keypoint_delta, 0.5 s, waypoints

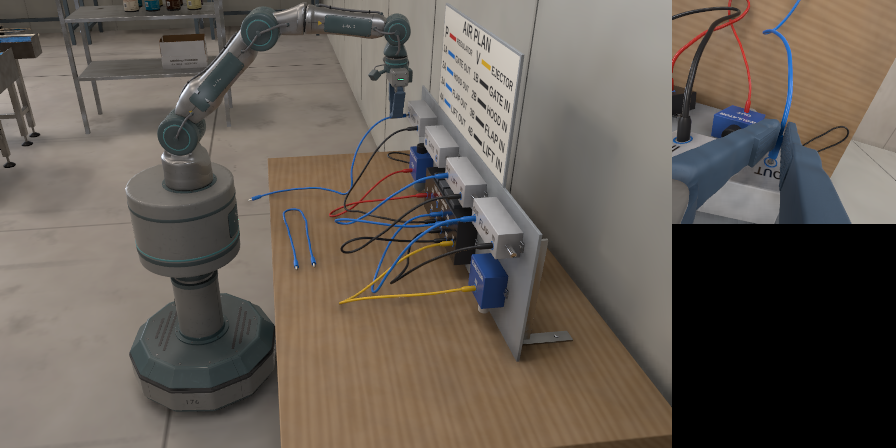R 170 631 1739, 2 100 0, -13 0 99, 7. Base. Camera 1663, -1 50 87, 100 1 0

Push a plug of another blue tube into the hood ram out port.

R505499501500501504501501495
